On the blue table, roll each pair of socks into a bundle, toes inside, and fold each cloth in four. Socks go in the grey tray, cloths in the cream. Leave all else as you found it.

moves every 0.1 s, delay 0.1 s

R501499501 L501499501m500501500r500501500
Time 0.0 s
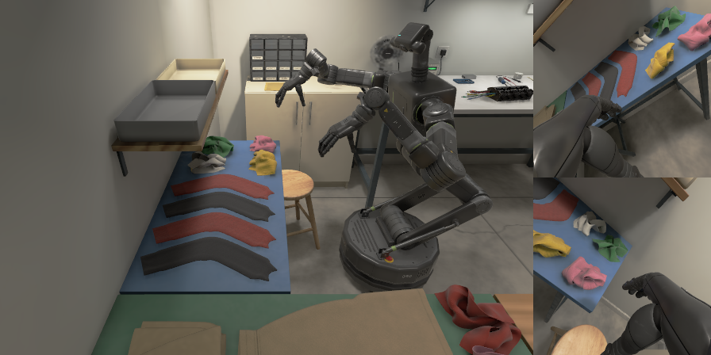C534 R527640615500600500400500494096t515488623i521606624m504606625r487607622l472604602e579625684 L563644510500600500600500506096t515512623i521394624m504394625r487393622l472396602e634636463

R504501502500500501500t500501500i500499500r500496500l500498501 L502497496499496502500t500497501i500501500r500502500l500501501
R509504503500499502500t500508502i500496501m500498500r500494500l500496502 L505495488498491504500t500492502i500504501m500502500r500504500l500503502
R512506504499499502500t500502501i500498501m500497500r500498500l500499501 L507494482497487505500t500499500i500503501m500501500
R513506505499499502500t500505501i500494501m500495500r500496500l500499501 L507494481497486505500t500492502i500507502m500505500r500505500l500503502
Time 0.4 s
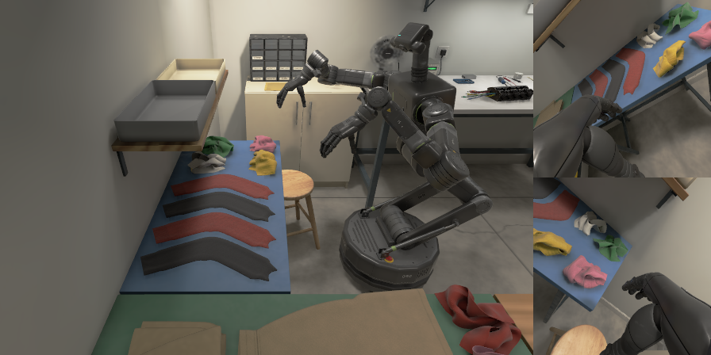C534 R529642616498600500400498493096t515492624i521603625m504605625r488602622l472601604e580626685 L563643507496600498599504515096t515507624i521397625m504395625r488396622l472397603e636635462

R512506505500499503500t500505500i500493500m500490500r500495500l500495503 L506494481497486505500t500499500i500503500m500503500r500502500l500501501
R512507504t500506500i500494500m500495500l501493503 L506495481497486505500t500496501i500502500m500501500r500504500l500503502
R512507504500500502500t500504500i500496500m500495500r500495500l501492504 L506495481497486505500t500490501i500503500m500501500r500503500
R512507504499499503500t500505500i500495500m500495500r500495500l500498501 L506494482497486505500t500499500i500501500r500503500
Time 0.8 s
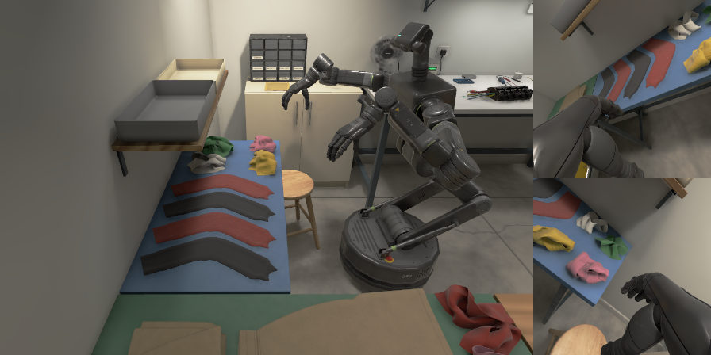C534 R534645617495600500400495492084t515498624i521596625m504597625r488597622l472596606e582629689 L566641498490599493593512535090t515504625i521401626m504398625r488400622l472401605e642633460

R513507505t500505500i500495500m500490500r500495500l500495502 L506494482497486505500t500495501i500504501m500503500r500503500l500502501
R513507505500499502500t500505500i500495500m500495500r500495500l500495502 L506494482497486506500t500504499i500501500r500503500l501500500
R512506504500499503500t500509500i500495500m500495500r500495500l500491502 L506494481497486506500t500500499i500503500m500505500r500504500l500502501
R512506503t500505500i500495500m500495500r500495500 L506494481497487505500m500505500r500504500l500503501
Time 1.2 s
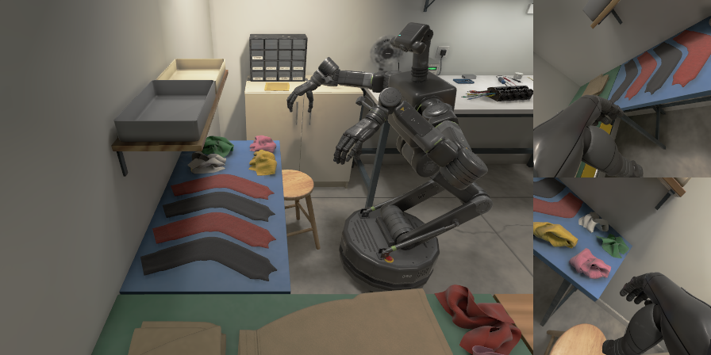C534 R539648619491600499401491490071t515503624i521590625m504590625r488591622l472590609e584631694 L568639489484598486582521554083t515501626i521405626m504401625r488404622l472402606e646632459

R512507504500499502500t500509500i500490500m500490500r500491500l500496500 L506495481497487505500t500499499i500502499m500505500r500504500l500504502
R512507505500499502500t500504500i500495500m500495500r500495500l500497500 L506495481496486505500t500497499i500502499m500505500r500503500
R512506504499499502500t500509500i500491500m500495500r500491500l500496500 L506494482496486505500t500496500i500503500m500505500r500504500l500504502
R512506504499499502500t500503500i500495500m500495500r500495500l500496500 L505494482497486505500t500495500i500505500m500505500
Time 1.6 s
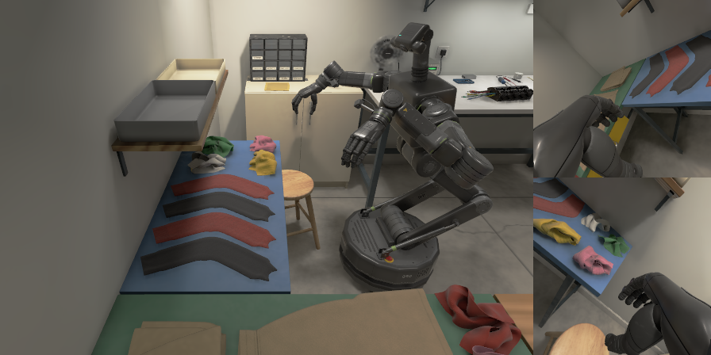C534 R544651620487599499401487489055t515511625i521582625m504582625r488583622l472584609e587634697 L570637480480595478567530568076t515499624i521408625m504407625r488409621l472406608e649630459

R510505503500500502500t500503500i500495500r500495500l500496500 L504496487498490504500t500494500m500501500
Rt500503500i500497500m500495500r500496500l500497500 L503497495499495502500t500488500i500507500m500502500
Rt500504500i500497500m500499500 Lt500497500i500501500
Rt501512498i500493499m500497499 Lt500503500i500499500
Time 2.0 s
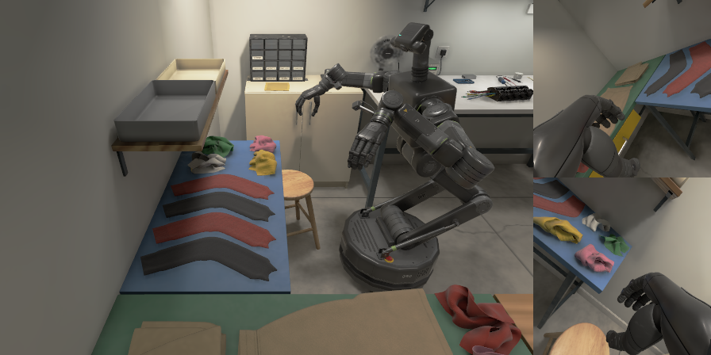C534 R547653621485599498402485489045t515516625i521576625m504576625r488577622l472579610e588635699 L571636475479594473557534575062t515490624i521414625m504410625r488411621l472409609e650630459

Rt500501500i500499500m500499500
Ri500502500
Lt500501500
R501498502 L501498502
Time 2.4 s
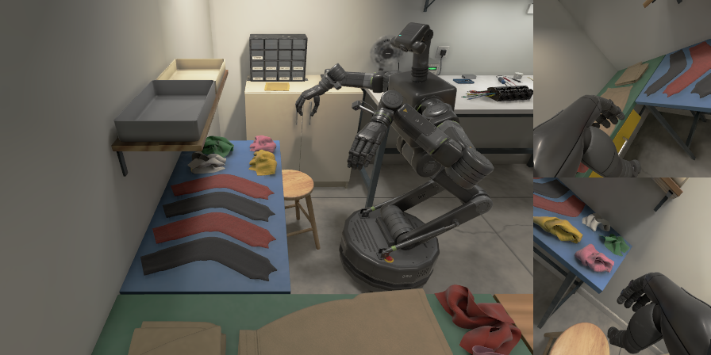C534 R547653621485599499402485489039t515520624i521573625m504575625r488576622l472578610e588635699 L571636475479594473557534575068t515494624i521412625m504411625r488411621l472409609e650630459

hold
hold
L502498501
hold
L501498503500501499500t500499500r500501500l500501500
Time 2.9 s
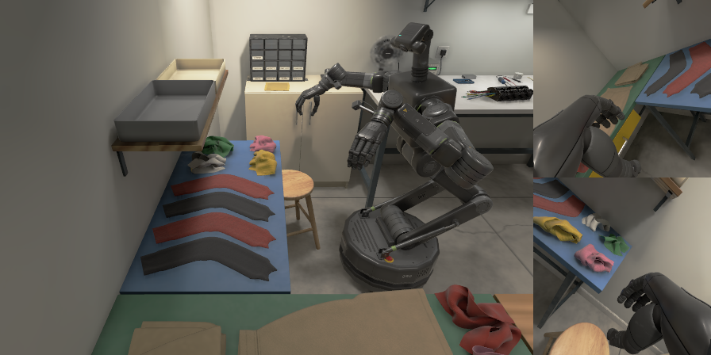C534 R547653621485599498402485489042t515518624i521575625m504575625r488576622l472578610e588635699 L571636475479594473557534575068t515494624i521412625m504411625r488411621l472409609e649631459

L502500512500507498500t500495500i500503500m500501500
L503502521500513497500t500498500i500502500m500502500r500502500l500502500
L503502526501515496500t500497500i500502500
L503502527501516496500t500493500i500504500m500503500r500502500l500502500
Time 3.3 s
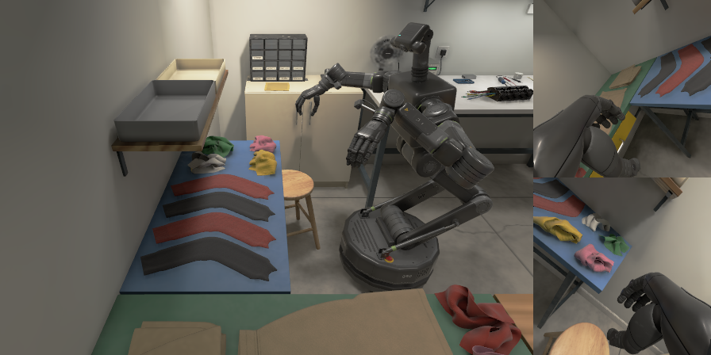C534 R547653621485599499402485489042t515518624i521575625m504575625r488576622l472578610e588635699 L571636480479594475565533568064t515491624i521414625m504412625r488412621l472411609e650630459

L503502526501516496500t500499500i500501500m500501500
R501499501 L503502526501516496500t500495500i500503500m500502500r500502500l500501500
L503502526501516496500t500502500i501500500m500502500
L503503526501516496500t500501500i500501500m500503500r500503500l500502500
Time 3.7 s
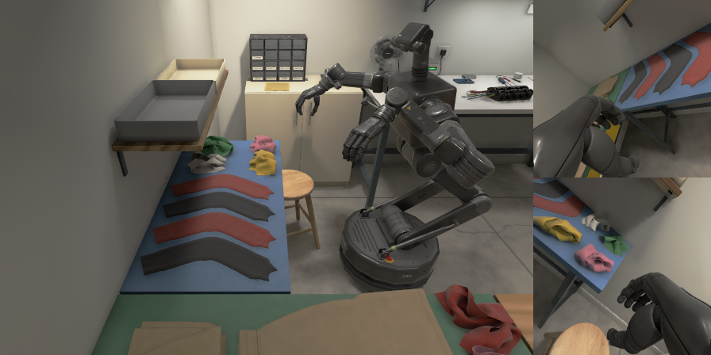C534 R547653621485599499402485489042t515518624i521575625m504575625r488576622l472578610e588635699 L572638491480596481581527551058t515488624i521416625m504414625r488414621l472413609e650630459

L503502527501516496500
L503502527501516496500t500499500i500502500m500502500r500502500l500502500e494501501
L502502526501516496500t500496500i500502500m500501500e494500501
L502502526501516496500t500498500i500502500m500502500r500502500l500502500
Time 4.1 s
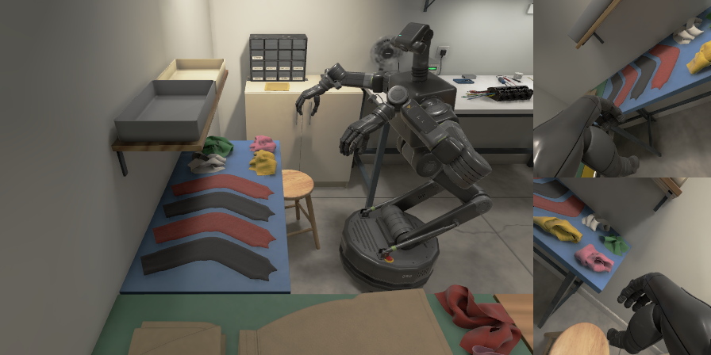C534 R547653621485599499402485489042t515518624i521575625m504575625r488576622l472578610e588635699 L573639501482597486592522533057t515489624i521417625m504417625r488417621l472415609e648631459

L503503526501515496500t500497500i500502500
L503503526501515496500t500493500i500504500m500503500r500503500l500502500
L502502526501516496500t500499500i500501500m500501500
L502502527501516496500t500495500i500503500m500502500r500502500l500502500
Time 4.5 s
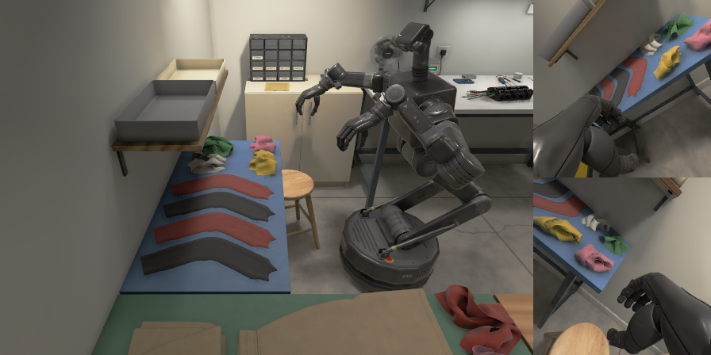C534 R547653621485599499402485489042t515518624i521575625m504575625r488576622l472578610e589635699 L574641514486599492599515508050t515485624i521420625m504419625r488419622l472417609e643632460

L503502526501516496500t500502500i500501500
L503502526501516496500t500501500i500502500m500503500r500502500l500502500
L503503526501516496500
L502503527501516496500t500499500i500502500m500503500r500502500l500502500
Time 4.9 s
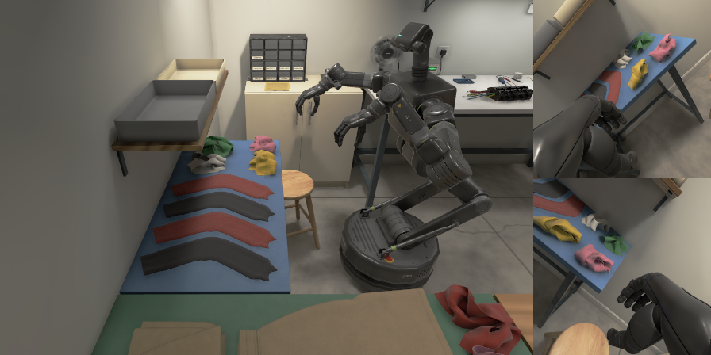C534 R547653621485599499402485489042t515518624i521575625m504575625r488576622l472578610e589635699 L575643525490599496598509484046t515483624i521422625m504421625r488421622l472419609e636635462

L502502527501516496500t500496500i500502500m500501500
L502502527501515496500t500498500m500502500r500502500l500502500
L503503526501515496500t500497500i500502500
L503503525501515496500t500501500i500501500
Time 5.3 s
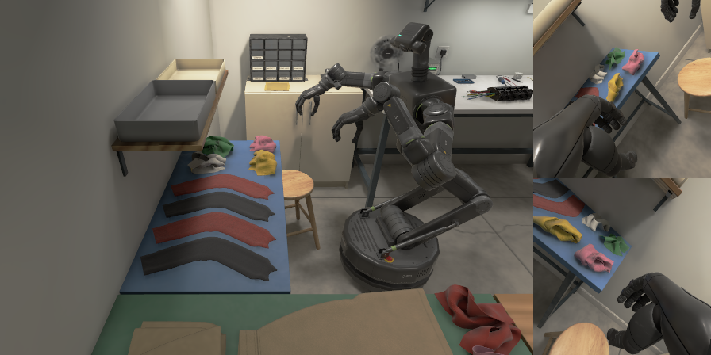C534 R547653621485599499402485489042t515518624i521575625m504575625r488576622l472578610e589635699 L576644537496600499592503462042t515481624i521424625m504424625r488423622l472421609e627638466

L502501515501509497500
L501499505
hold
L501499500500500501500
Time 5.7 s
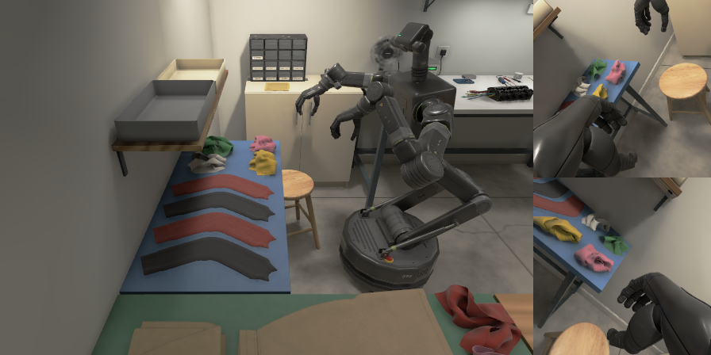C534 R547653621485599498402485489042t515518624i521575625m504575625r488576622l472578610e589635699 L576645543501600500586500449042t515482625i521425625m504425625r488424622l472422609e621639469

hold
hold
B503502501
B509507504
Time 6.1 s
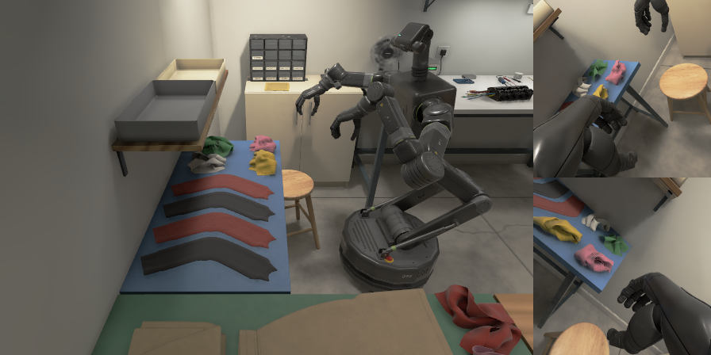C534 R547653621485599498402485489042t515518624i521575625m504575625r488576622l472578610e589635699 L576645543500600500586500449042t515482624i521425625m504425625r488424622l472422609e622640469

B516512507
B522517510
B527522512
B532526515
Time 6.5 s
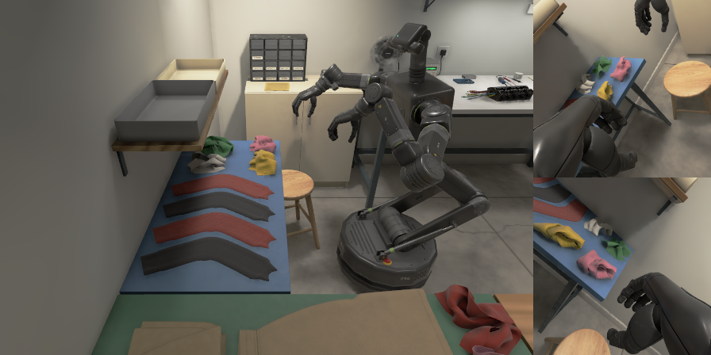C534 R541653614485599498402485487042t515518624i521575625m504575625r488576622l472578610e581635693 L572645537500600500587500451042t515482624i521425625m504425625r488424622l472422609e618640463

L501499499 B537530517
B542533519
B546536520
B549539522
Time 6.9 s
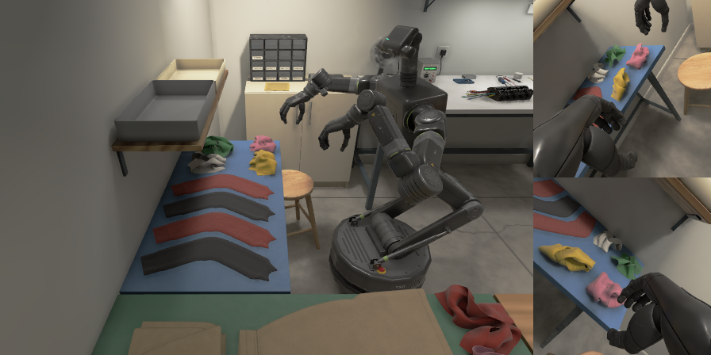C534 R525653593485599497403485482042t515518624i521575625m504575625r488576622l472578610e561635674 L560645518500600500589500455042t515482624i521425625m504425625r488424622l472422609e610640447

B551542524
B552543525
B554544525
B555544525
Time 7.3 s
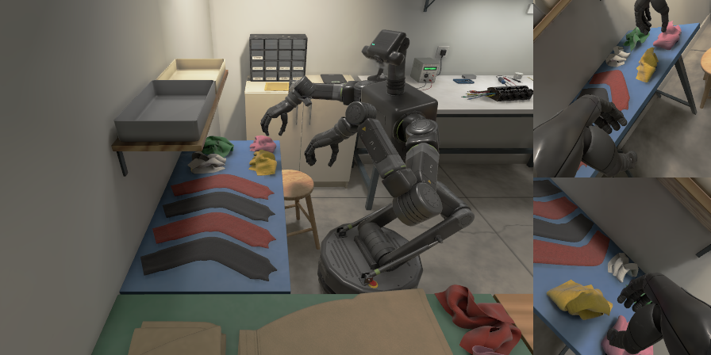C534 R507653567486599496404485476042t515518624i521575625m504575625r488576622l472578610e535635646 L547645494500600500592500461042t515482624i521425625m504425625r488424622l472422609e600640423

B555544525
B554543524
B552541523
B549540523
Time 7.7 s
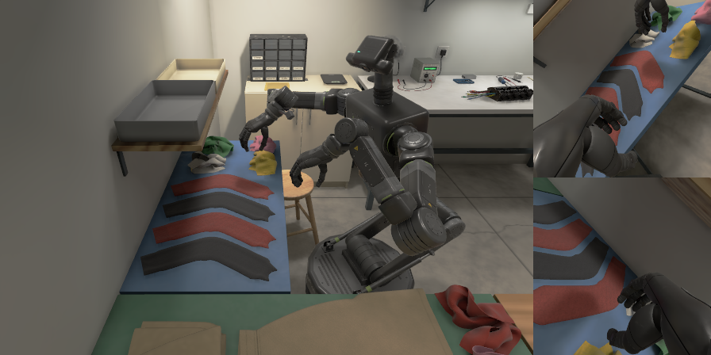C534 R485653529486599495406486468042t515518624i521575625m504575625r488576622l472578610e509635614 L531645459500600500595500469042t515482624i521425625m504425625r488424622l472422609e591639397

B547538522
B543534519
B539531517
B533527515
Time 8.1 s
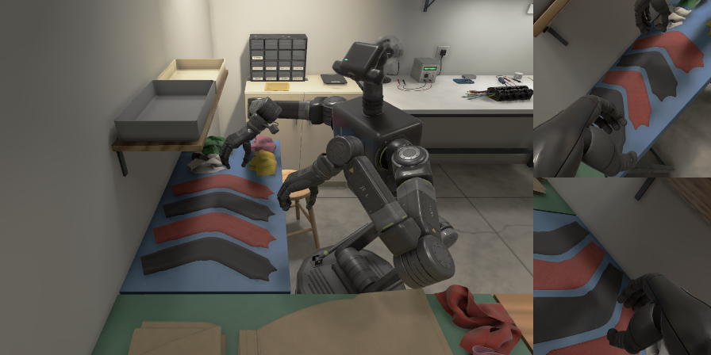C534 R470653498486599495409485462042t515518625i521575625m504575625r488576622l472578610e488635585 L521645431500600500597500475042t515482624i521425625m504425625r488424622l472422609e585639373

B529523514
B523518511
B518514508
B511509505
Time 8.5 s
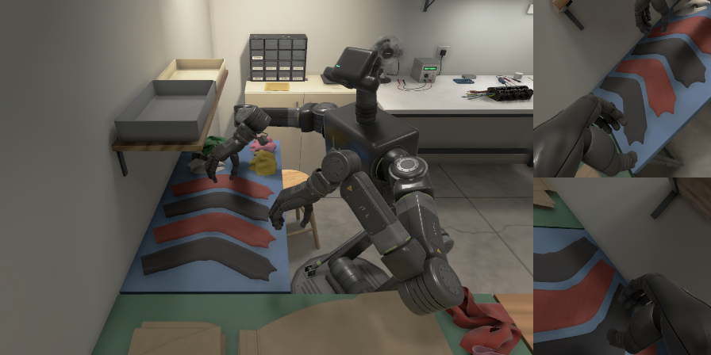C534 R462653478487599494410485458042t515518624i521575625m504575625r488576622l472578610e477635566 L516645414500600500598500479042t515482624i521425625m504425625r488424622l472422609e582639359

hold
hold
hold
hold
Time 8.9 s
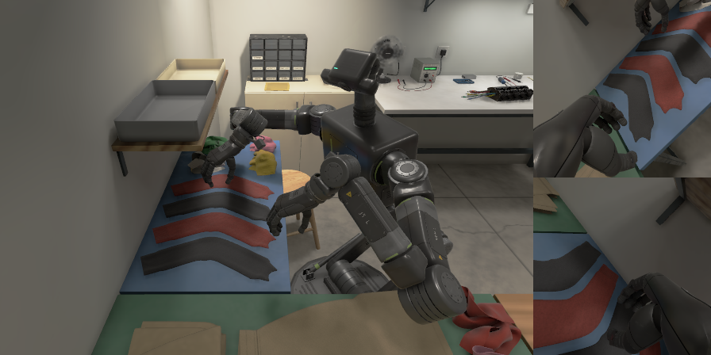C534 R461653474487599494411485457042t515518624i521575625m504575625r488576622l472578610e475635562 L515645410500600500598500480042t515482624i521425625m504425625r488424622l472422609e581639355

hold
hold
hold
hold
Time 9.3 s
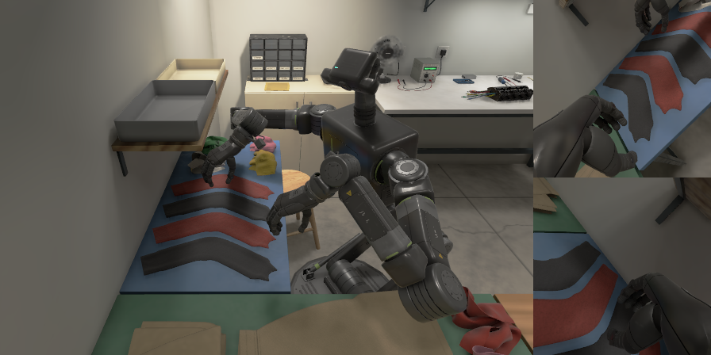C534 R461653474487599494411485457042t515518625i521575625m504575625r488576622l472578610e475635562 L514645410500600500598500480042t515482624i521425625m504425625r488424622l472422609e581640355

R494507509 L495506518500503500500
R487515517500501499500 L489514534500505500500
R483519522500502499500 L486518541500506500500
R483518521500502499500 L487516540500506500500
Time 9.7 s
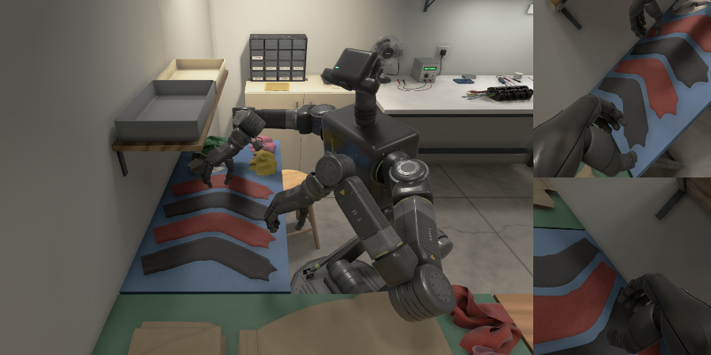C534 R459655476487599494411486457042t515518625i521575625m504575625r488576622l472578610e476636566 L513648415500600500597500477042t515482624i521425625m504425625r488424622l472422609e575642357

R484517520 L489516540500507500500
R485517520500501500500 L489517540500507500500
R485517520500501500500 L488517539500506500500
R484517519501502499500 L488516540500506501500
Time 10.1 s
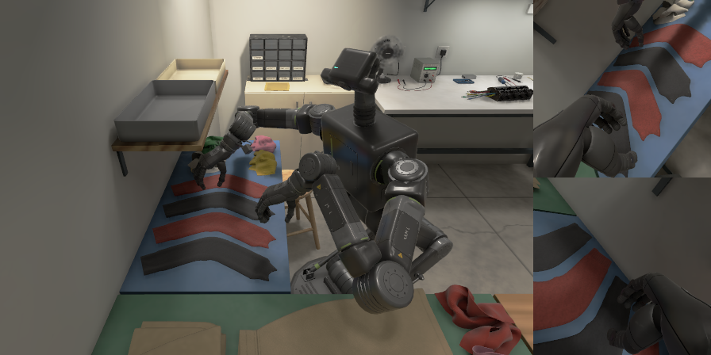C534 R451665486488599495409487459042t515518624i521575625m504575625r488576622l472578610e481639576 L506656434500600500594500467042t515482624i521425625m504425625r488424622l472422609e559647365

R481513518501501498500 L489514540500505501500
R478508517501501498500 L491512542501505501500
R477506517501501498500 L493510543501504501500
R477505517501501498500 L493510543501504501500
